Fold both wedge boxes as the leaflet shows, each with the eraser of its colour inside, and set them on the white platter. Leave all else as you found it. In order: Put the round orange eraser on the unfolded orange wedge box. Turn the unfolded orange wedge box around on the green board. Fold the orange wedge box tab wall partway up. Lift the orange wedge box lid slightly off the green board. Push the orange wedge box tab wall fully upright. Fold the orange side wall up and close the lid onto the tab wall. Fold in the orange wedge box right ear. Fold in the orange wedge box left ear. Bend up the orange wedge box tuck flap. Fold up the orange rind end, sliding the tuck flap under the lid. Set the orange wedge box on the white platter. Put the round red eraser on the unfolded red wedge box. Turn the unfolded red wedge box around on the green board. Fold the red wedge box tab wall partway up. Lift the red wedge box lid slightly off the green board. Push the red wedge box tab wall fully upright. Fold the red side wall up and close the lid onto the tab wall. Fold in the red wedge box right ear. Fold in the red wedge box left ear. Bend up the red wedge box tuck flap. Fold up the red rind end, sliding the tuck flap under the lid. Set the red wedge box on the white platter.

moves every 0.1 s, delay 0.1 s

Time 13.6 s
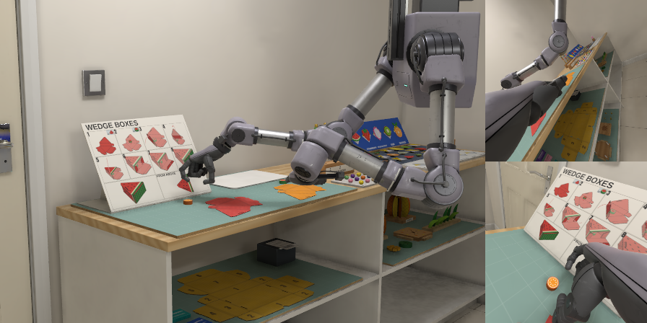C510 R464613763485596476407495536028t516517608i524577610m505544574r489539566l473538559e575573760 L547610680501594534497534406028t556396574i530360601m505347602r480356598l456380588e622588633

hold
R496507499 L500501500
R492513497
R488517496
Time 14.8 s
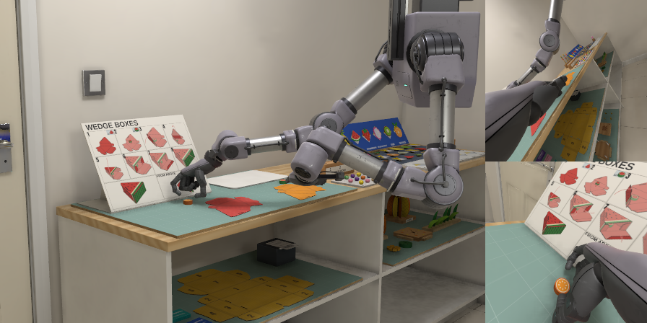C510 R457624761485596476407495536028t516517608i524577610m505544574r489539566l473538559e567566761 L547610680501594534497534406028t556396574i530360601m505347602r480356598l456380588e622588633

R499514500
R500515501
R500510500
R500505500
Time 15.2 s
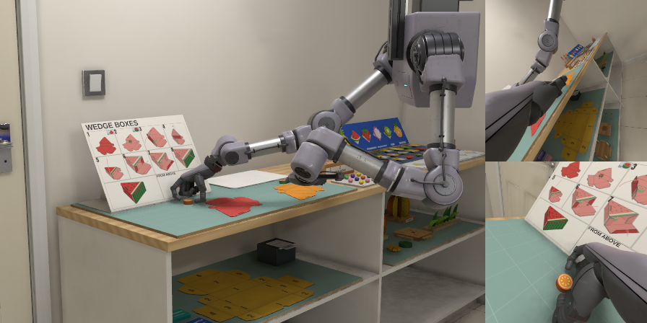C510 R457628761485596476407495536028t516517608i524577610m505544574r489539566l473538559e565564762 L547610680501594534497534406028t556396574i530360601m505347602r480356598l456380588e622588633

hold
hold
Rt500503500i500498500
Rt500507500i500495500
Rt499510500i499492500
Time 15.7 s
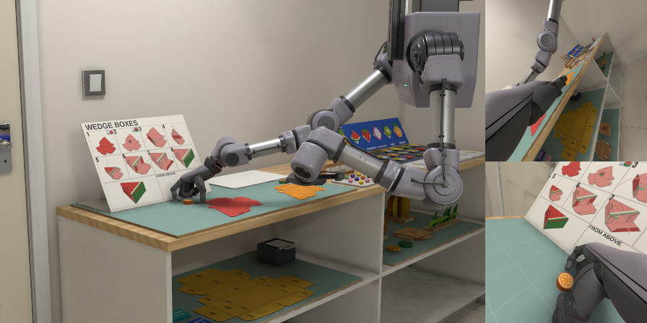C510 R456629761485596476407495536027t516517608i524576610m505544574r489539566l473538559e565564762 L547610680501594534497534406028t556396574i530360601m505347602r480356598l456380588e622588633

Rt499511500i499490500
Rt500500501i500499500r500501500
Rt500501500i500498499m500500498r500501498l500500498
Rt500501499i500498498m500500497r500500497
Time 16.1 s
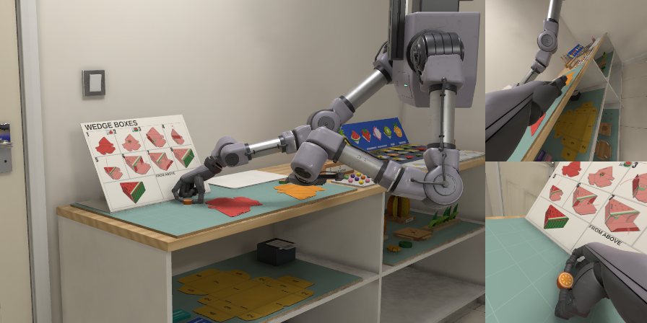C510 R456629761485596476407495536016t516525608i523569610m505544574r489540566l473538559e565564762 L547610680501594534497534406028t556396574i530360601m505347602r480356598l456380588e622588633

Rt500502499i500496498m500500497r500500497l500500497
Rt500503499i500496499m500500497r500500497
Rm500500497r500500497l500500498
Rt500501501i500499501m500500497r500500497l500500498
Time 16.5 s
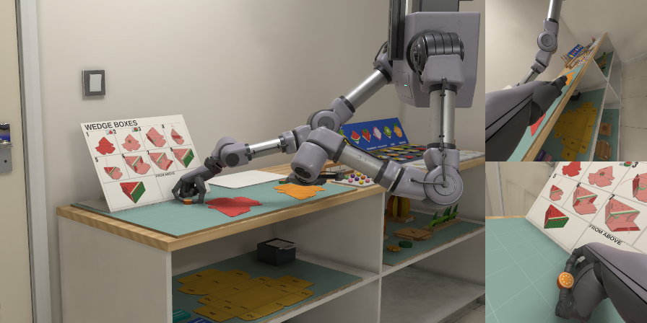C510 R457629761485596476407495536014t516526607i523567608m505544570r489540562l473538556e565564762 L547610680501594534497534406028t556396574i530360601m505347602r480356598l456380588e622588633

R500499500m500500497r500501498 L500501500
R500494500i500499500l500501499 L500504500
R500488500t500502500i500497499r500501500 L500507500
R499483500m500500501 L501506500
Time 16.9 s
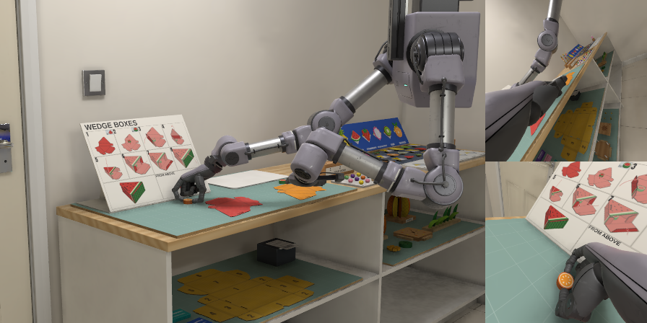C510 R457628761485596476407495537015t516526608i523567609m505544567r488541559l473538555e565564762 L547611680501594534497534406028t556396574i530360601m505347602r480356598l456380588e622588633

R499480500t500503499r500500501
R501471500
R504464502500498500500
R515469509500493500500
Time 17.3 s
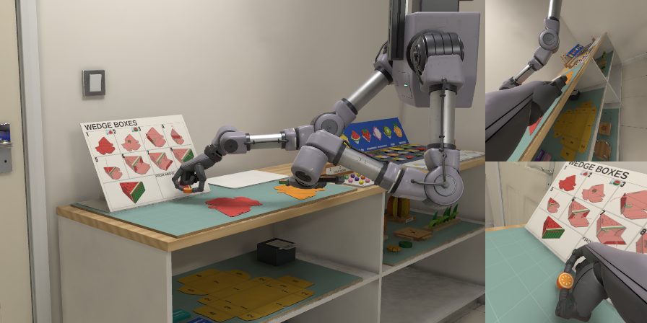C510 R457617761485596476407495536014t515526608i523566609m505544568r488541560l473538554e567566761 L548612680501594534497534406028t556396574i530360601m505347602r480356598l456380588e622588634

R527482517500487500500
R536494521500483499500t501504499i500497499m500500499r500500499 L501501500
R539501522500480499500i500496499m500500498l500501499
R540504523500480500500t501505499m500500497r500501498l500501498
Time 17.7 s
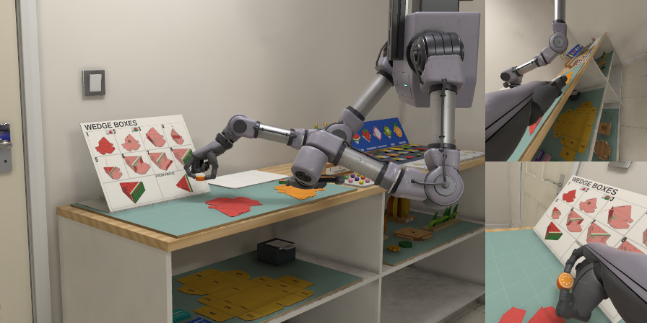C510 R469610768490596474402495518014t515526608i523566609m505544568r488541560l473539554e575574765 L548612680501594534497534406028t556396574i530360601m505347602r480356598l456380588e622588634

R539504523500481500500i500495498r500501498
R540504524499480499500m500501498r500501498l500501498
R540505524499480499500t501505498m500501498r500501498
R539505524499480500500
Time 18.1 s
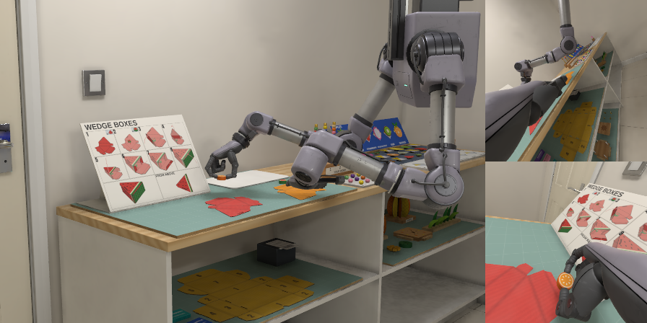C510 R485612777498596472401495490014t515527608i523566609m505544565r488542557l472540552e587583778 L548612680501594534497534406028t556396574i530360601m505347602r480356598l456380588e622588634

R539505523500481500500
R539504523500481499500
R540504523499481499500
R539504523499481499500
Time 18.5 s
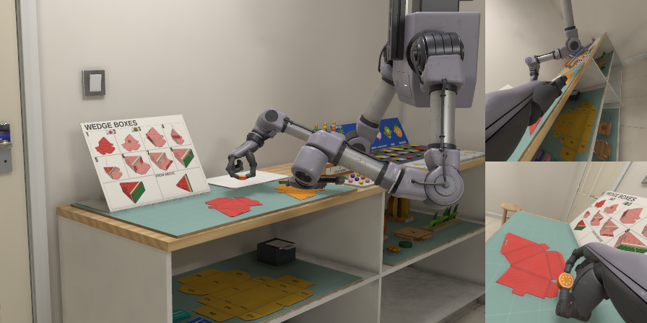C510 R502613787505596473407494463014t515527608i523566609m505545563r488543556l472540552e598586795 L548612680501594534497534406028t556396574i530360601m505347602r480356598l456380588e622588634

R540505524499481499500
R539505523499481499500
R540505524499481499500
R539504524500481500500
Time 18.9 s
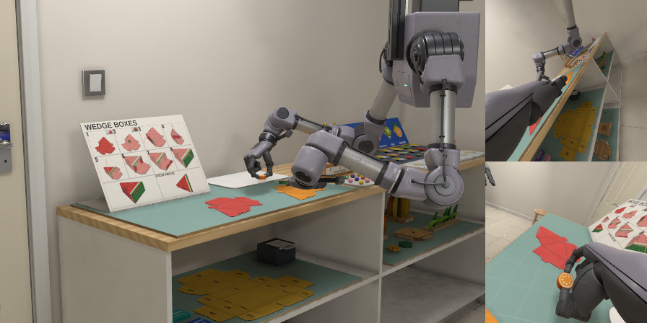C510 R519615796513596475421495439014t515527608i523566609m505545563r488543556l472540552e608582813 L548612680501594534497534406028t556396574i530360601m505347602r480356598l456380588e622588634

R540504524500481500500
R540505523499481499500
R539505523499481499500
R538504522500482499500
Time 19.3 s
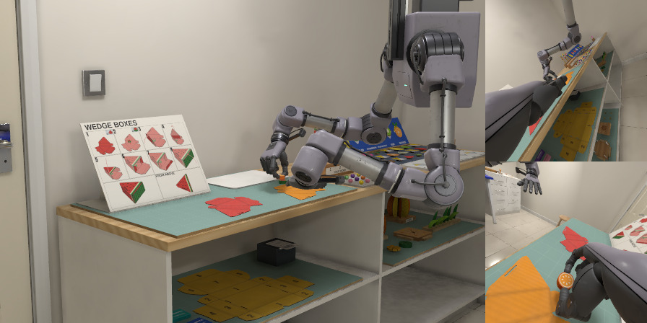C510 R535617806519596480441495419014t515527608i523566609m505545563r488543556l472540552e618575829 L548612680501594534497534406028t556396574i530360601m505347602r480356598l456380588e622588634

R536503521500483499500
R529503517500486500500
R520502512500490500500
R510501506t501503499i500497499
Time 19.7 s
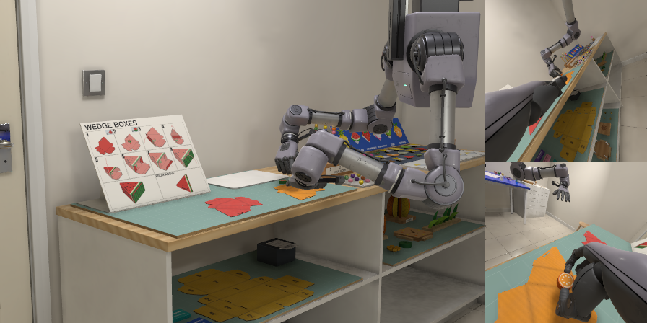C510 R549618814523596485461495408014t515527608i523566609m505545563r488543556l472540552e624567838 L548612680501594534497534406028t556396574i530360601m505347602r480356598l456380588e622588634

Rt501502500i500498500m500500502r500499501l500499501
R500500500500500499500m500499503r500499502l500499502
Rt501503499m500499503r500499503
Ri500497499m500499502l500499502
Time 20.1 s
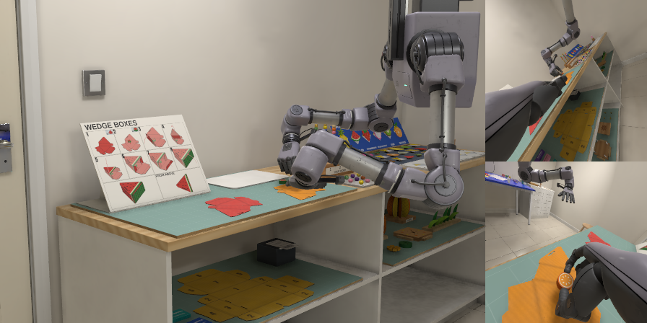C510 R551618815524596485463495407014t516526609i523567610m505544566r488542558l472539553e625565840 L548612680501594534497534406028t556396574i530360601m505347602r480356598l456380588e622588634

R500501500
R502509501
R504516502
R505520502
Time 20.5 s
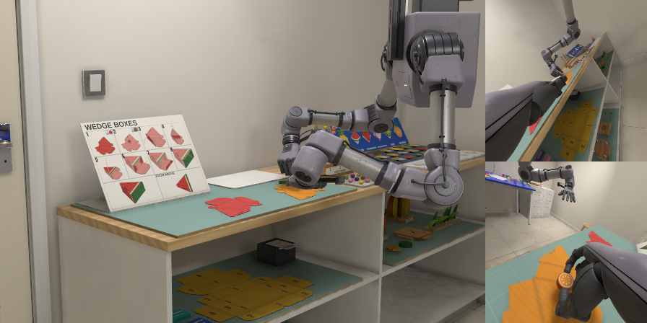C510 R551622816524596485463495407014t516526608i523567610m505543567r488542559l473538554e625567838 L548612680501594534497534406028t556396574i530360601m505347602r480356598l456380588e622588634

R504518502
R502514502500499500500
R500510501t500502500i500498499m500500501r500500501
Rt500501500i500499500r500500501
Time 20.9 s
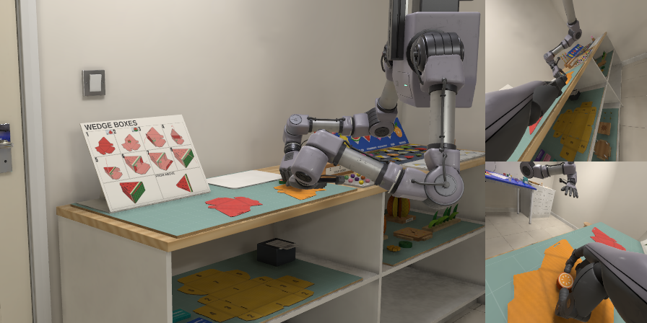C510 R553628816524596485464495407014t516526608i523567610m505543567r488542560l473538554e625569836 L548612680501594534497534406028t556396574i530360601m505347602r480356598l456380588e622588634

Rt500499500i500501500m500500499r500500499
R500500500m500500499r500500499
Rt500499500i500501500
Rt500499500i500501500
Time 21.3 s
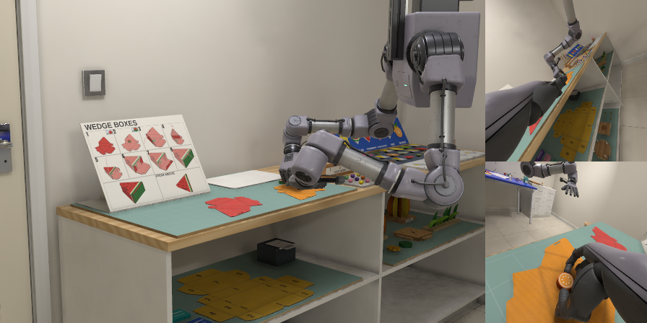C510 R552628816524596485464495407016t516525608i523568610m505543567r488542559l473538554e625570835 L548612680501594534497534406028t556396574i530360601m505347602r480356598l456380588e622588634

Rt500496500i500503500
Rt500493500i500507500m500500502r500499502l500500502
Rt500495500m500500505r500499504l500499503
Rt500497500m500500506r500499505l500499504
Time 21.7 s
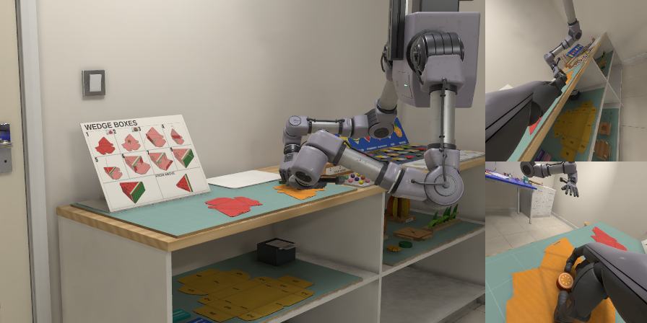C510 R552628816524596485464495407025t515519608i523574610m505543569r489541561l473538556e625570835 L548612680501594534497534406028t556396574i530360601m505347602r480356598l456380588e622588634

Rm500500505r500499504
Rl500500502
Rr500500502
Rm500500501
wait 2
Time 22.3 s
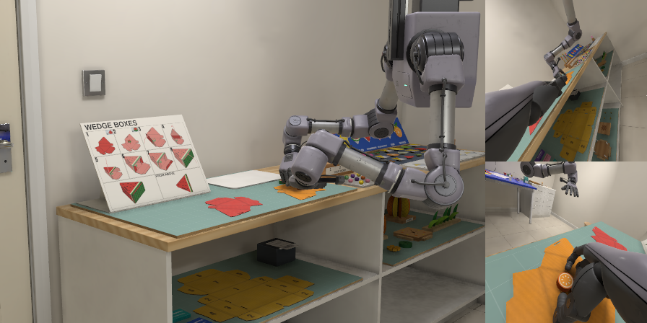C510 R552628816524596485464495407026t515518608i523575610m505543574r489540566l473538559e625570835 L548612680501594534497534406028t556396574i530360601m505347602r480356598l456380588e622588634

R500492500
R500483500
R500477501
R501476501500502500500
R501483501501506500500
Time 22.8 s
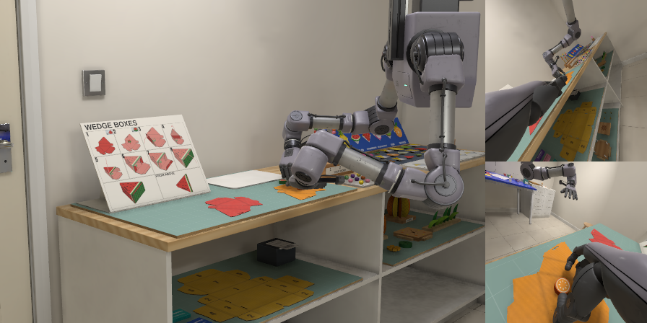C510 R552622816524596486464495407026t515518608i523575610m505543574r489540566l473538559e626567839 L548612680501594534497534406028t556396574i530360601m505347602r480356598l456380588e622588634

R502491501502510500500 L500500500
R502496502504515500500
R502498503505517499500
R502499504505518499500
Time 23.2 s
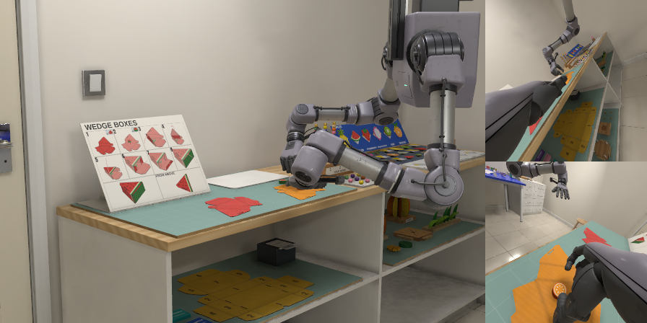C510 R553617817522597486452498412026t515518608i523575610m505543574r489540566l473538559e631558846 L547612680501594534497534406028t556396574i530360601m505347602r480356598l456380588e622588634

R503500503505518500500
R503499503506519500500
R503499503506519500500
R502499502505518500500
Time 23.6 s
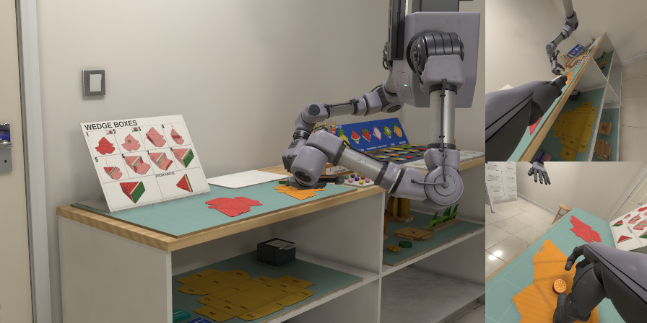C510 R554617819520597488430506429026t515518608i523575610m505543574r489540566l473538559e637547852 L547612680501594534497534406028t556396574i530360601m505347602r480356598l456380588e622588634

R502499502505518500500
R503499502506518500500
R503499502506518500500
R503499502505519500500
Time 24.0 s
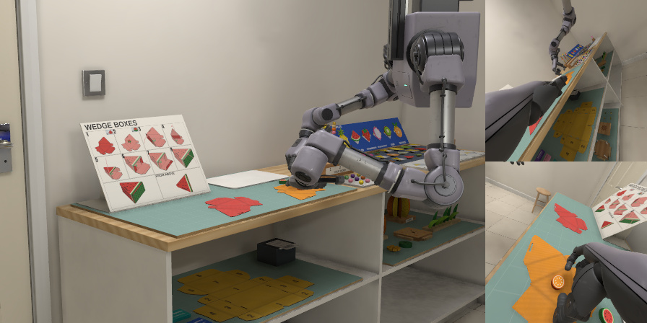C510 R555617820517598492414511450026t515518608i523575610m505543574r489540566l473538559e640537856 L547612680501594534497534406028t556396574i530360601m505347602r480356598l456380588e622588634

R502499502505518499500
R502499502505518499500
R502499501505519500500
R503499502506519500500
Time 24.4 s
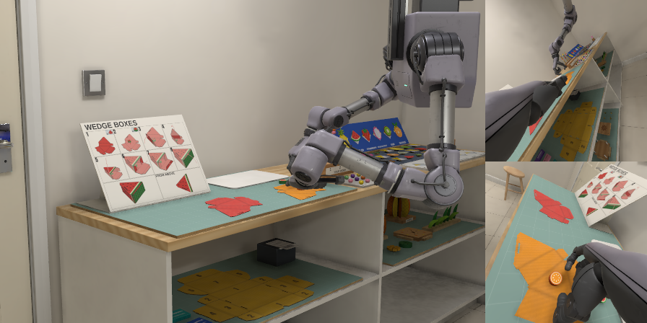C510 R556616821516599494404514475026t515518608i523575610m505543574r489540566l473538559e644538855 L547612680501594534497534406028t556396574i530360601m505347602r480356598l456380588e622588634

R503499502506519500500
R503499502506518500500
R503499502506518499500
R503499502506518499500
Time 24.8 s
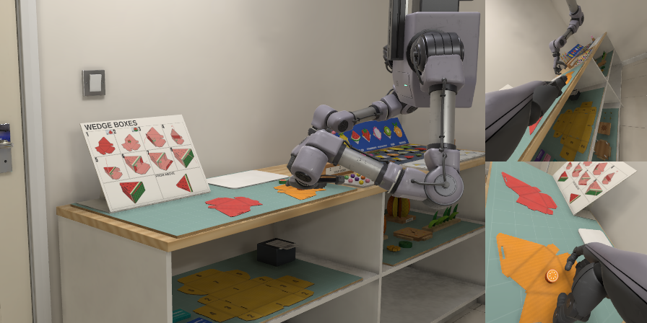C510 R557616822515599498401515503026t515518608i523575610m505543574r489540566l473538559e651551847 L547612680501594534497534406028t556396574i530360601m505347602r480356598l456380588e622588634

R502499502506518499500
R502499502506518499500
R502499501506518499500
R503499501506518499500
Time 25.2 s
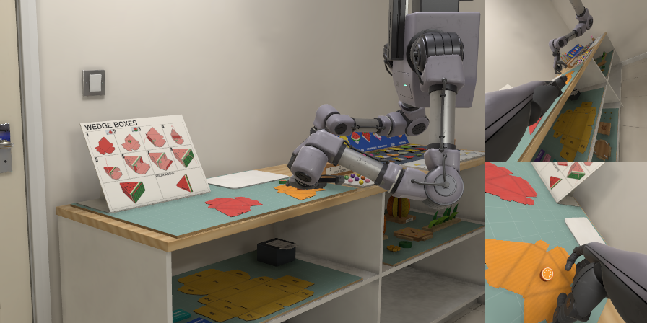C510 R558615823516599502407514533026t515518608i523575610m505543574r489540566l473538559e653574826 L548612680501594534497534406028t556396574i530360601m505347602r480356598l456380588e622588634

R503499501506518499500
R503499502506518499500
R502500502506518499500
R502500501506518499500
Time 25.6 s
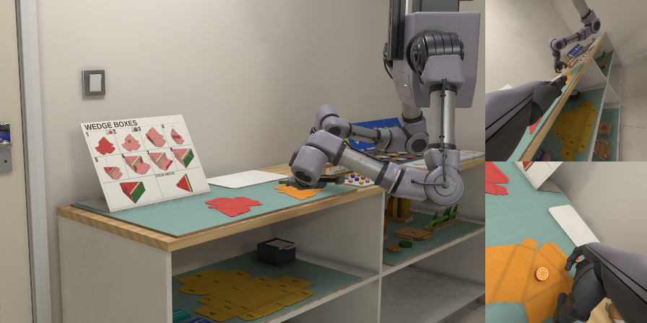C510 R559614824518598505419511558026t515518608i523575610m505543574r489540566l473538559e649585808 L548612680501594534497534406028t556396574i530360601m505347602r480356598l456380588e622588634

R502499501506518499500
R502499501506518499500
R501499502506518499500
R501500501506518499500
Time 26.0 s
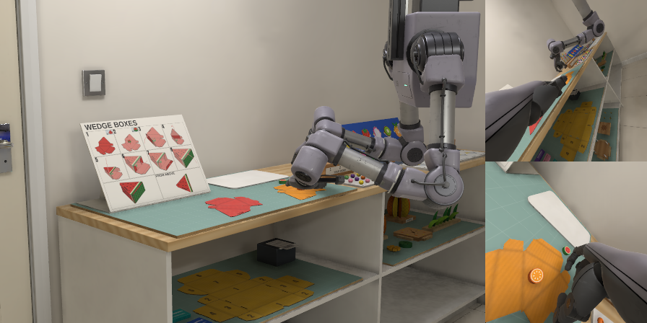C510 R560614824520598508435507576026t515518608i523575610m505543574r489540566l473538559e644590797 L547612680501594534497534406028t556396574i530360601m505347602r480356598l456380588e622588634

R501499501505517499500
R501499500504513500500
R501500501504509500500
R501500501502505499500
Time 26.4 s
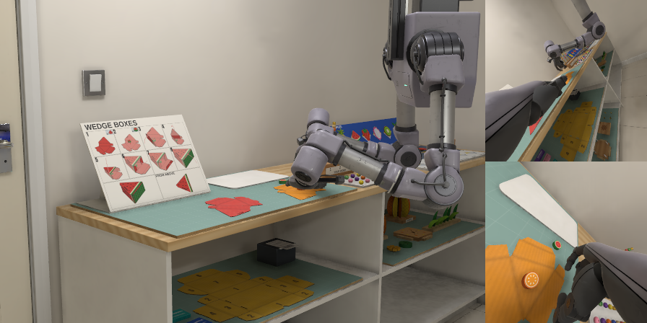C510 R561614824523597510455502589026t515518608i523575610m505543574r489540566l473538559e638592789 L547612680501594534497534406028t556396574i530360601m505347602r480356598l456380588e622588634

hold
R500500500500500500500
hold
hold
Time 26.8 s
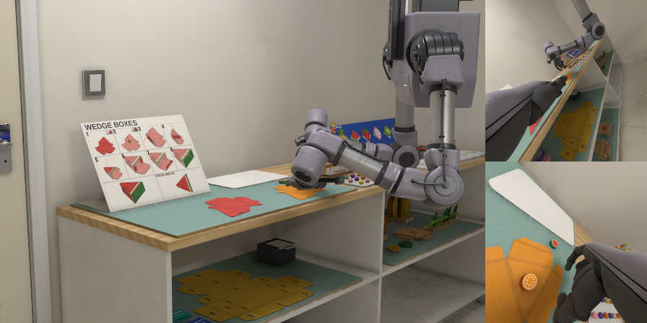C510 R561614825524597510459500591026t515518608i523575610m505543574r489540566l473538559e636593787 L547612680501594534497534406028t556396574i530360601m505347602r480356598l456380588e622588634

hold
Rt500496505i501507503m500501505r500500501
Rt499482512i502526505m500513524r500500513l500499507
Rt499466511i504541501m500549539r499525541l499507529
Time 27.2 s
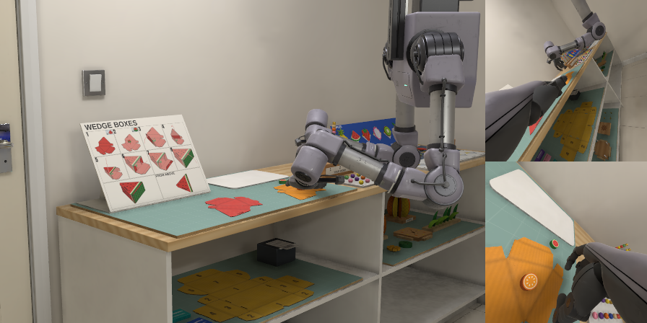C510 R561614824524597510459500591037t515513614i524584614m505545582r489540569l473537561e637593787 L547612680501594534497534406028t556396574i530360601m505347602r480356598l456380588e622588634

Rt500455498i504545492m500573529r494571543l492542544
Rt501461487m500571508r492588520l483583519
Ri502517492r494562498l484576496
Rm500520493r497530488
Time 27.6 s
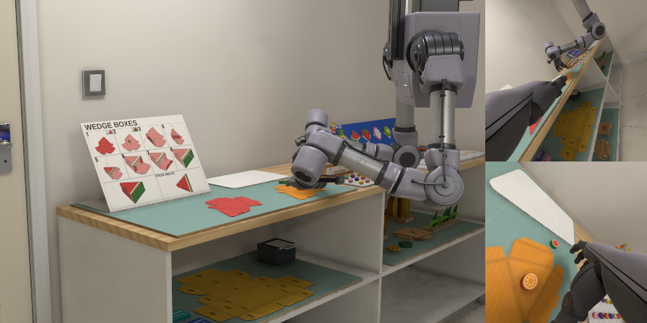C510 R561614824524597510459500591096t516475617i529629606m505624610r482622608l458610596e637593787 L547612680501594534497534406028t556396574i530360601m505347602r480356598l456380588e622588634

Rm500510495r499511493l497512489
Rr499507496l499505494
R500502500t500507505i500496503m500498503r500498503l500499502
R500507500t500503501i499493505m500495504r501494506
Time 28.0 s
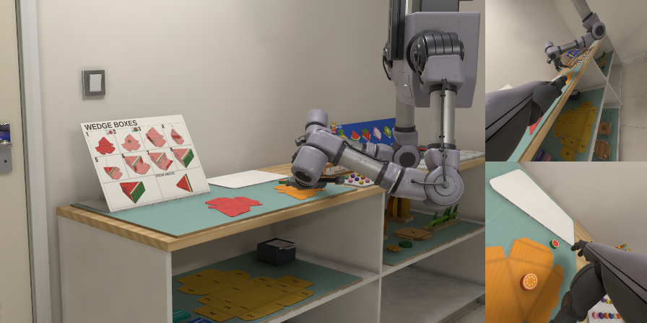C510 R561614824523597510459500591096t515463607i529632605m505633606r481633602l456623584e637593787 L547612680501594534497534406028t556396574i530360601m505347602r480356598l456380588e622588634

R500512500t500503501i499494505m500495504r501495505
R500513500t500503502i499496504m500495504r501495504l501496504
R500512500t500504504i500497503m500495504r500496503
R500512500t500502502i500499500m500501500
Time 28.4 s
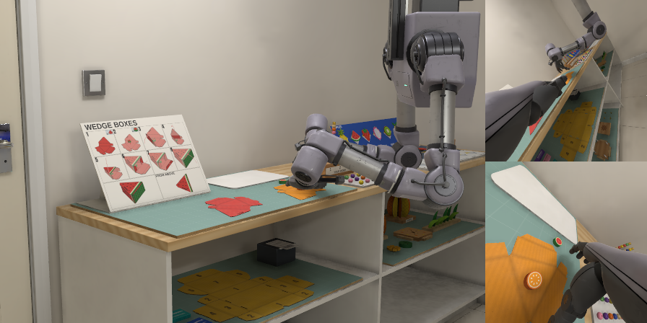C510 R561619825524597510459500591096t516469612i528625611m505626612r482625609l457616592e638593786 L547612680501594534497534406028t556396574i530360601m505347602r480356598l456380588e622588634

R500511500t499507504i500496503m500498501
R500510500t499500501i500498502m500498502
R500509500t500504502i500498501m500498501
Rt500508505i500496502m500497502
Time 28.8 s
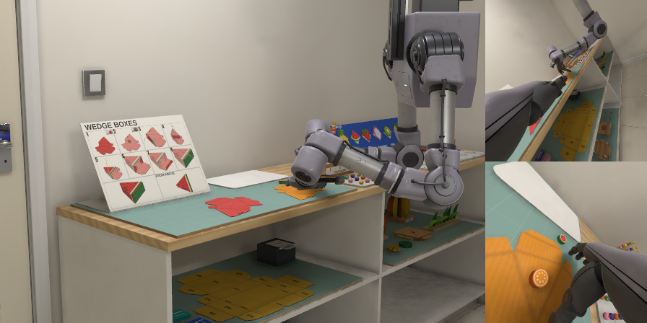C510 R561623825524597510459500591096t515472615i528622613m505624614r482623610l457615594e639593786 L547612680501594534497534406028t556396574i530360601m505347602r480356598l456380588e622588634

Rt500498499i500501500m500500501
Ri500501500
hold
R500501500
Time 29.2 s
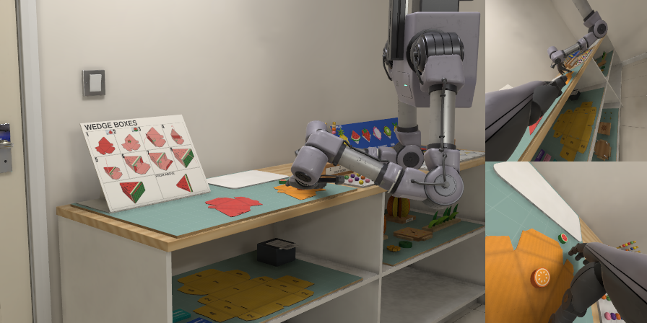C510 R561624824524597510459500591096t515472614i528622613m505624615r482623610l457615594e639593786 L547612680501594534497534406028t556396574i530360601m505347602r480356598l456380588e622588634

R500504500
R500506500
R500507500
R501507500
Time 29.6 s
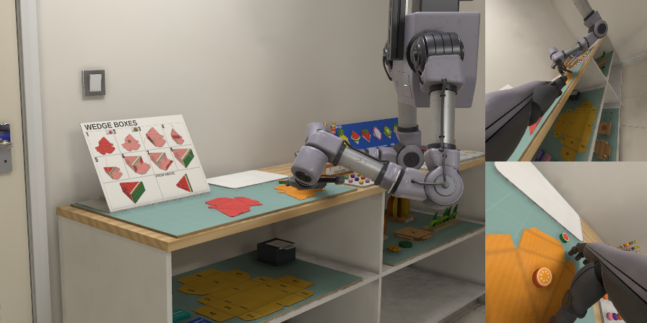C510 R561625824524597510459500591096t515470614i528622613m505624615r482623610l457615594e639593786 L547612680501594534497534406028t556396574i530360601m505347602r480356598l456380588e622588634

R501507500
R500506500
hold
hold
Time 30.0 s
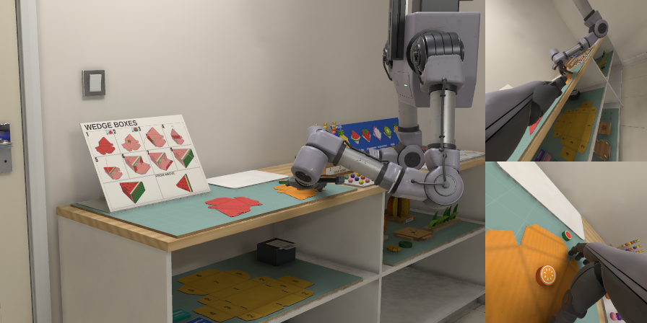C510 R561628825523597511459500591096t515470614i528622613m505624615r482623610l457615594e640592785 L548612680501594534497534406028t556396574i530360601m505347602r480356598l456380588e622588634

R500500499500500500500t500500501m500498501l500499501
R500499498500501500500t500505503i500496503m500494504r500496503l501495504
R500498498500502500500t500509504i499492506m500491506r501493506l501495504
R500498498t500511505i499489507m500489507r501490507l501495504
R500498498501502500500t501509505i499491506m500494504r501490507l501495503
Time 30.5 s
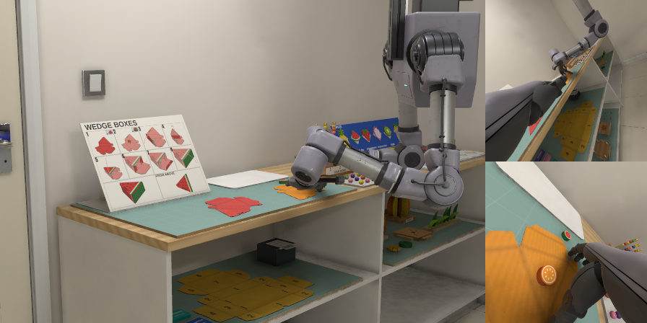C510 R561627824523597511460499592096t515474616i528620615m505619618r482620613l458611597e640593784 L548612680501594534497534406028t556396574i530360601m505347602r480356598l456380588e622588634

R500499498m500495503r501495503l501496503
R500499498500502500500t500496499m500498500r500496502
R500499498500501500500t500495497i500498500m500497500r500496502l501497502
R499500499500497500500t500496498i500498500m500497500
